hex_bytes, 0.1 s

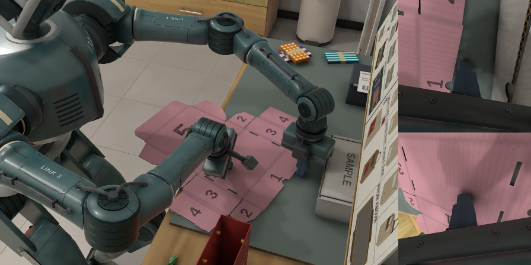R 72 825 804, 24 87 44, -28 49 -82, 0. L 251 830 784, 1 100 0, 80 0 -60, 0. Base. Camera 851, 0 67 75, 100 0 0

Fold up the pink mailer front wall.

7FF805809800800800FFF8017DE800800800800FF0800800800
